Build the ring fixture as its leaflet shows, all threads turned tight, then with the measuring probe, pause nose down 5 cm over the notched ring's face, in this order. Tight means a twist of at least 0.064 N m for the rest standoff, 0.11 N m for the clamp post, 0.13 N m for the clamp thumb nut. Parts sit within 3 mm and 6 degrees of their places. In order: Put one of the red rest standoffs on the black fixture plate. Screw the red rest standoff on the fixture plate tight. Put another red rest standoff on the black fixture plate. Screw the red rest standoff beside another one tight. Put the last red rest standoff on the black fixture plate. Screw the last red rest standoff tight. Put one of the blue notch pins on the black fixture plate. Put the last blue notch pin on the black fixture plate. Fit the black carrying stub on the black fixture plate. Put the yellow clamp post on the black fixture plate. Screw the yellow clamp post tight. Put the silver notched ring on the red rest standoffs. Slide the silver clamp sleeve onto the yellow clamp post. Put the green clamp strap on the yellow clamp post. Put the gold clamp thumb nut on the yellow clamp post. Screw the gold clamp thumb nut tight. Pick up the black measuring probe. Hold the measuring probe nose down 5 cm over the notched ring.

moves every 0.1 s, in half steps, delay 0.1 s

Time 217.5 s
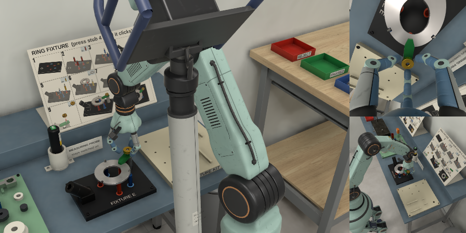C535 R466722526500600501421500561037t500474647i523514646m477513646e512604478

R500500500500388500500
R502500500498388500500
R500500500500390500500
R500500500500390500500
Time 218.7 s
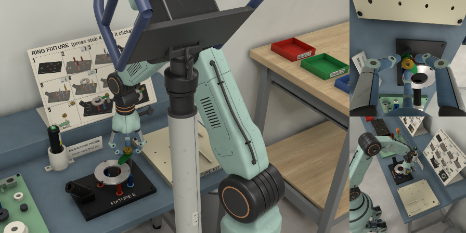C535 R466722526500600500524500403037t500474647i523514646m477513646e512604478

R500500500500460500500
hold
hold
R500500500502504500500t500505500i496497500m504498500
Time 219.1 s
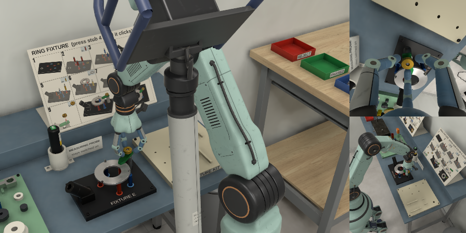C535 R466722526501600500541500409037t500474647i523514646m477513646e512604478

R500500500502508500500
R500500500500510500500t500505500
R500500500500512500500t500505500i496498500m504498500
R500500500500512500500t500505500i496498500
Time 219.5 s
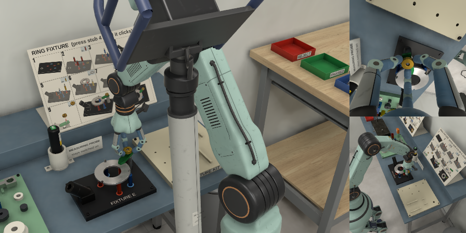C535 R466722526500600500534500406027t500479647i519511646m481511646e512604478

R500500500500514500500t500500499i496498500m504498500
R500500500500524500500t500503498i497498498m503498498
R500500500500538500500t500509496i491495495m509494495
R500500500500562500500t500514494i485492492m514491492
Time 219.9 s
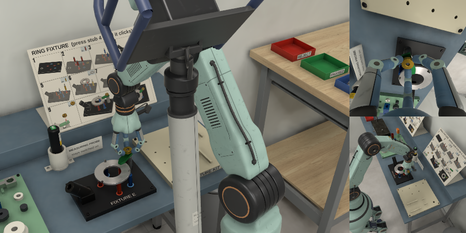C535 R466722526500600500516500401024t500480646i518509646m482511646e512604478

R500500500500582500500t500514494i484492492m515490492
R500500500500600500500
R500500500500610500500
R500498500500616500500
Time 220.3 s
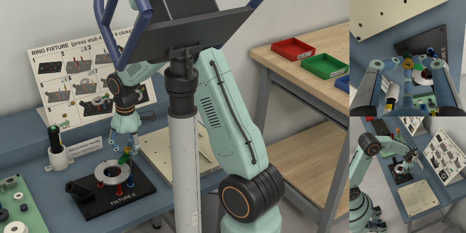C535 R466722526501600500447501415022t500482646i517509646m483511646e511604478

R500498500500618500500m514489492
R500500500500616500500
R500500500500614500500
R500500500500614500500i484493491
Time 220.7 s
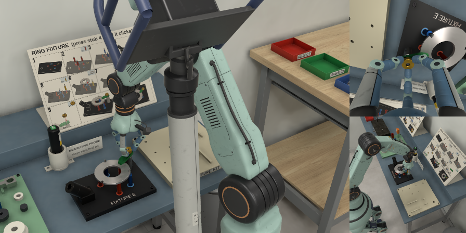C535 R466723526501600500401501487022t500482646i517509646m483511646e511604478

R500500500500616500500
R500498502500618500500
R500498502500616500500
R500500502502614500500
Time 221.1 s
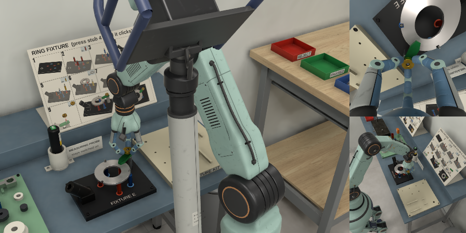C535 R466723526501600500427501568022t500482646i517509646m483511646e511604478

R500500502502616500500
R502498502500616502500
R502498502500616502500
R502500500500616500500
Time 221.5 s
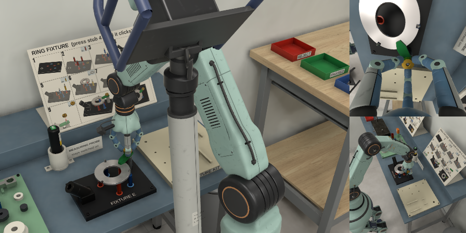C535 R466723526500600500495500600022t500481646i517509646m483510646e511604478

R502500500500616500500
R502498500502616500500
R502498500502616500500i484494492m513489492
R502500500500616500500
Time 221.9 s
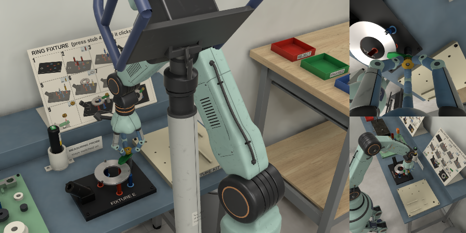C535 R465723526500600501580500559022t500481646i517509646m483510646e511604478

R502500500500616500500
R502498500500616500500
R502498500500612500500
R502500498500596500500
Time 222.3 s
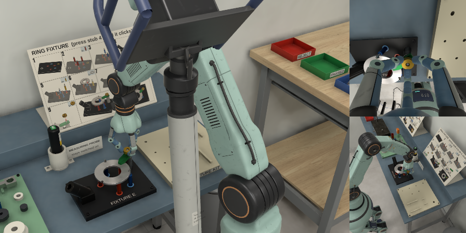C535 R466723526500600500597500477022t500481646i516510646m482510646e512604478

R502500498500572500500
R500498498500538498500
hold
hold
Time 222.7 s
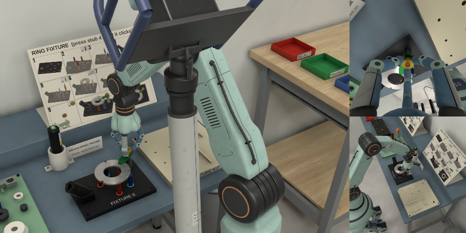C535 R466723526501600500584500446022t500482646i516510646m482510646e511604478

hold
R500498498500496500500t500506498i492496497m507495497
R500498498500490500500t500501500i499500500m501500500
R502500498500484500500t500498500i502501500m498501500
R500500500500476500500t500496500i503502500m497502500
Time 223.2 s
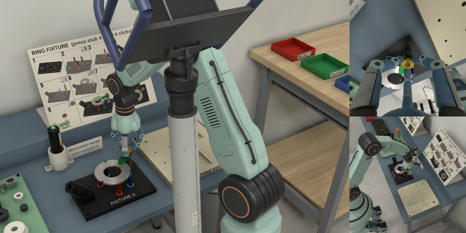C535 R466723526501600501587500450025t500480647i517510646m481510646e511604478

R500500500500458500500t500494500i505503500m495503500
R500500500500436500500t500494499m496503500
R500500500498414500500t500497499m498502500
R500500500498398500500t500499500
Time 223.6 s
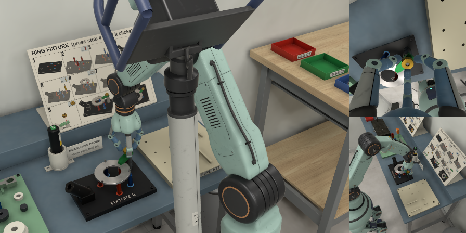C535 R466723526501600501599500486036t500474646i522513646m477513646e511604478

R500500500500390500500i501500500
R500500500500388500500
R500500500500388500500
R500500500500390500500
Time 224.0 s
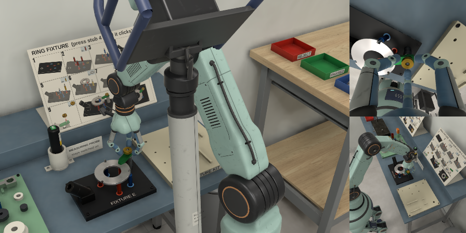C535 R466723526501600500577499564037t500473647i523513646m477513646e511604478

R500500500500390500500
R500500500500390500500
R500500500500388500500
R500500500498390500500
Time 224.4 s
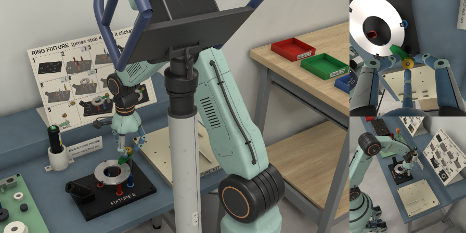C535 R466723526500600501503499600037t500473647i523513646m477513646e512604478

R500500500498388500500
R500500500500390500500
R500500500500388500500
R500500500500390500500
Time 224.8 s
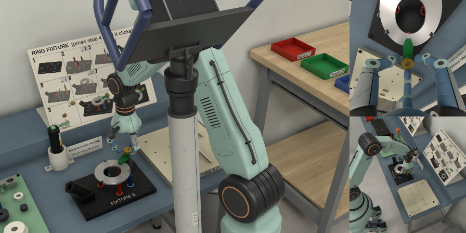C535 R466723526500600500428500569037t500473647i523513646m477513646e511604478

R500500500500388500500
R500500500500388500500
R500500500500390500500
R500500500500388500500
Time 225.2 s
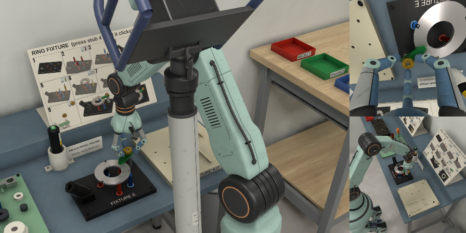C535 R466723526500600500400500492037t500473647i523513646m477513646e512604478

R500500500500388500500
R500500500500388500500
R500500500500388500500
R500500500500388500500
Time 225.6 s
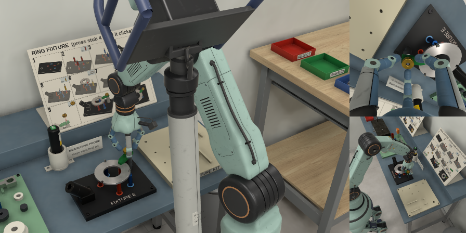C535 R466723526500600500440500420037t500473647i523513646m477513646e512604478

R500500500500388500500
R500500500500392500500
R500500500502410500500
R500500500502432500500
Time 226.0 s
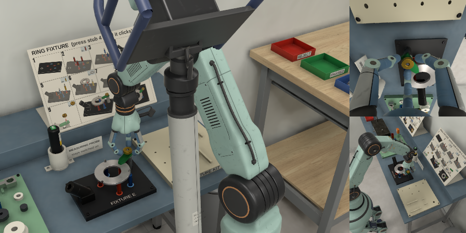C535 R466723526501600500518500402037t500473647i523513646m477513646e512604478

R500500500500460500500
R500500500
hold
hold
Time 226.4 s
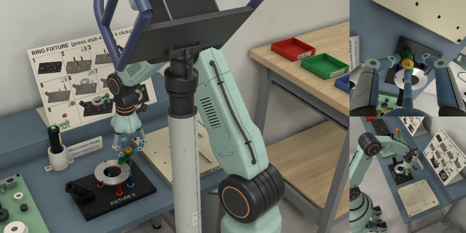C535 R466723526500600500542500409037t500473647i523513646m477513646e511604478

R500500500500506500500t500505500i496498500m504498500
R500500500500510500500
R500500500500510500500t500505500i496498500
R500500500500510500500t500505500i496498500m504498500
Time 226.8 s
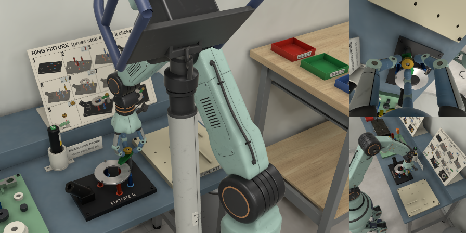C535 R466723526500600500537500407030t500478647i520512647m480512646e511604478

R500500500500512500500t500505500i496498500m503498500
R500500500500514500500t500501500i496497500m504498500
R500500500500524500500t500503499i497498499m502498499
R500500500500538500500t500508496i491495495m508494496
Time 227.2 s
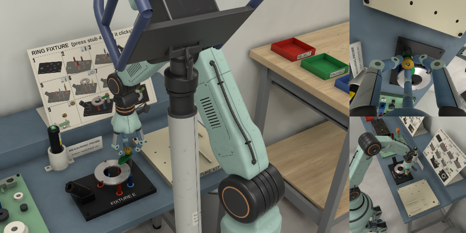C535 R466722526500600500527500404025t500480647i518510647m482511647e512604478

R500500500500560500500t500514494i485492492m514491492
R500500500500582500500t500514493i484492491m515490491
R500500500500602500500t500512495i486493493m513491493
R500500500500612500500t500513494i484492492m514490492
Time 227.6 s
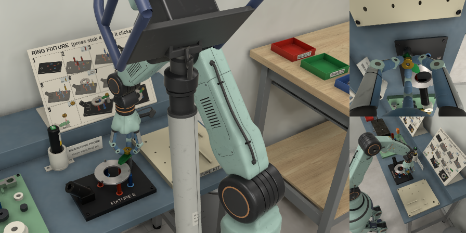C535 R466723526500600500476500403022t500481646i517509646m483511646e511604478

R500500500500616500500
R500500500500614500500m514489492
R500500500500614500500
R500500500500616500500
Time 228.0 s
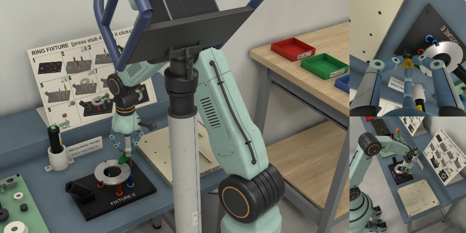C535 R466723526501600500410501456022t500482646i517509646m483511646e511604478

R500500500500616500500
R500500502500616500500
R500500502500614500500
R500500502500616500500
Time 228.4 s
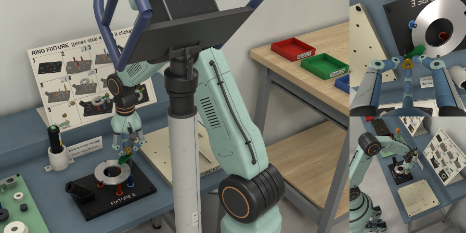C535 R466723526501600500409501541022t500481646i517509646m483511646e511604478

R500500502500616500500
R502500502500616500500
R502500502502616500500i484493491
R502500502502618500500
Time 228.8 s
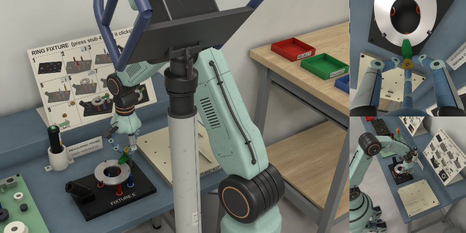C535 R466723526501600500473500596022t500481646i517509646m483511646e511604478

R502500500500616500500
R502500500500614500500
R502500500500616500500
R502500500500616500500
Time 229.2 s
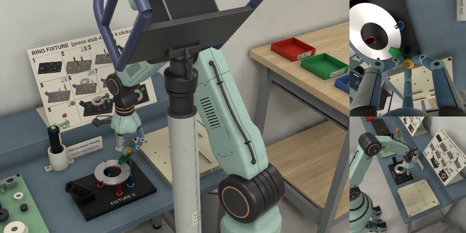C535 R465723526501600500547500588022t500481646i517509646m483510646e511604478

R502500500500616500500
R502500500502616500500
R502500500502618500500
R502498498500612500500
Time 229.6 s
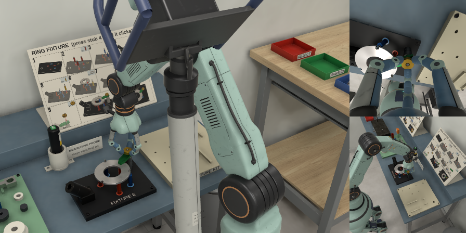C535 R465723526500600500600500509022t500481646i516509646m483510646e511604478

R502498498500596500500
R500500500500570500500
R500500498500538500500
R500498498500514500500
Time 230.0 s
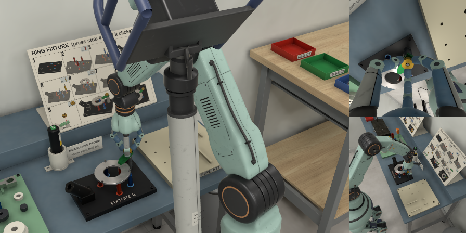C535 R466723526500600500585500448022t500481646i516509646m483510646e511604478

hold
hold
R500500500500494500500t500510495i488495494m511492494
R500500500500490500500t500503498i496498498m504497498
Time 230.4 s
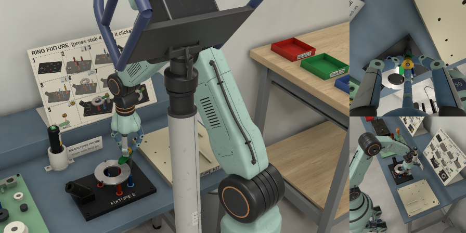C535 R466723526500600500584500446022t500481646i516509646m483510646e511604478

R500498498500486498500t500499500i501500500m499501500
R500498498500478498500t500497500i503501500m498502500
R500500500500458500500t500496500i504502500m496503500
R500500500500436500500t500494500i505503500m495503500
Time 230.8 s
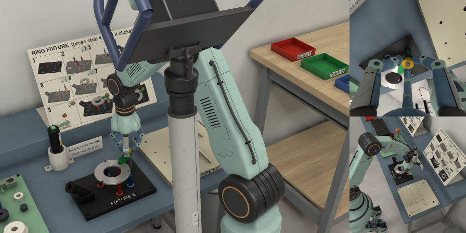C535 R466723526501600500591499459027t500478647i518511646m481511646e511604478

R500500500500412500500m497502500
R500500500500398500500t500498500
R502500500500390500500
R502500500498388500500
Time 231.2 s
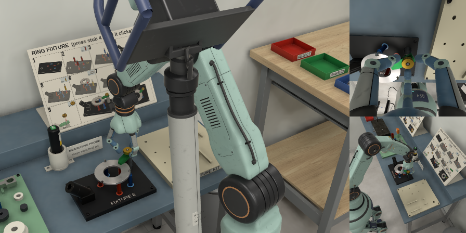C535 R466723526501600501596499527037t500473647i523513646m477513646e511604478

R500500500498390500500
R498500502500388500500
R500500500500388500500
R500500500500388500500
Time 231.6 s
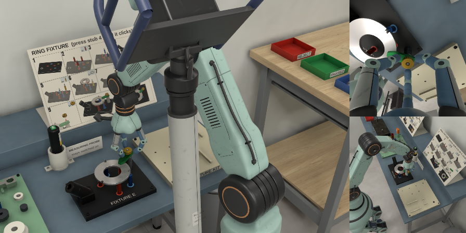C535 R466723526501600500544499590037t500474647i523514646m477513646e511604478

R500500500500390500500
R500500500500390500500
R500500500500388500500
R500500500500388500500
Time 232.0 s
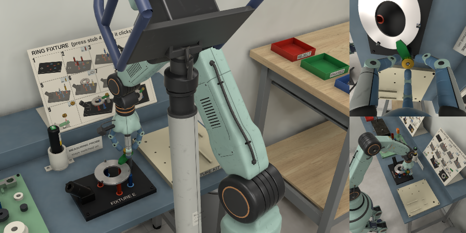C535 R466723526500600501462500592037t500474647i523514646m477513646e511604478

R500500500498390500500
R500500500500388498500
R500500500500390500500
R500500500500390500500
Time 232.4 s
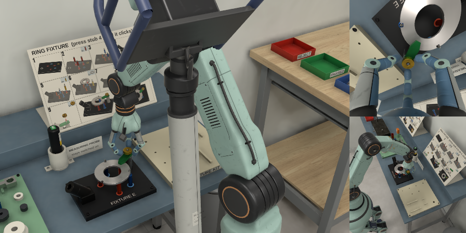C535 R466723526500600500405500532037t500474647i523514646m477513646e511604478

R500500500500390500500
R500500500500390500500
R500500500500388500500
R500500500500390498500
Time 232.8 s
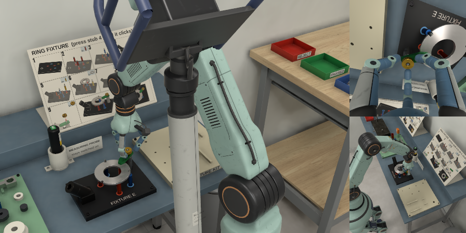C535 R466723526500600500412500452037t500474647i523514646m477513646e512604478

R500500500500388498500
R500500500500390500500
R500500500500390500500
R500500500500394500500
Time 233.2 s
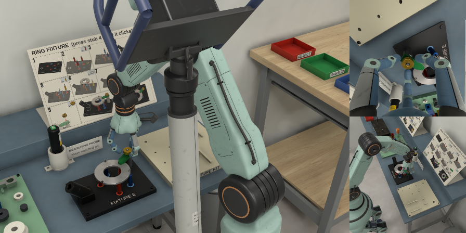C535 R466723526501600500478500402037t500474647i523514646m477513646e511604478

R500500500500408500500
R500500500500430500500
R500500500500460500500
hold
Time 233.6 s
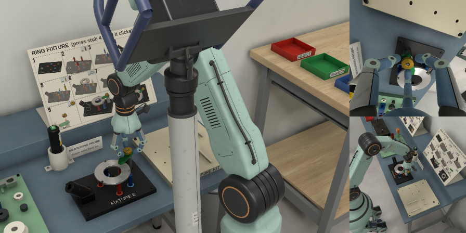C535 R466723526501600500539500408037t500474647i523514646m477513646e511604478

hold
R500500500500500500500
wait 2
R500500500500504500500t500505500i497498500m503498500
R500500500500510500500
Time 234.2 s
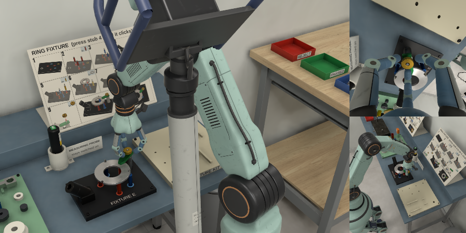C535 R466723526501600500541500409037t500474647i523514646m477513646e511604478

R500500500500512500500t500505500i497498500
R500500500500510500500t500505500i496498500m503498500
R500500500500510500500t500505500i496498500m503498500
R500500500500514500500t500500499i496498501m503498501
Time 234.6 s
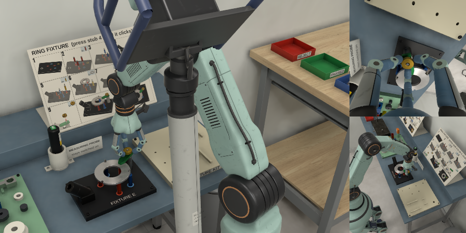C535 R466723526501600500534500406027t500480647i519511646m481511646e511604478

R500500500500524500500t500499499i496497500m499500500
R500500500500538500500t500506498i496497498m504497498
R500500500500562500500t500512496i489494494m511493494
R500502500500582500500t500513495i487494493m513491493
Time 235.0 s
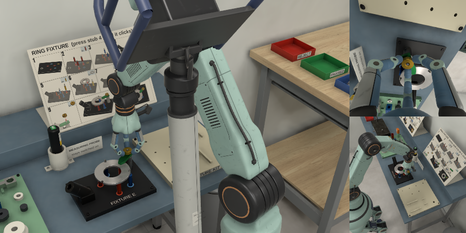C535 R466723526501600500510500400024t500480647i517509647m482511646e511604478

R500500500500596500500t500513495i486494493m514491493
R500500500500604500500t500513494i484493491m515490491
R500500500500606500500t500515493i483492490m517488490
R498500500500606500500i482491489
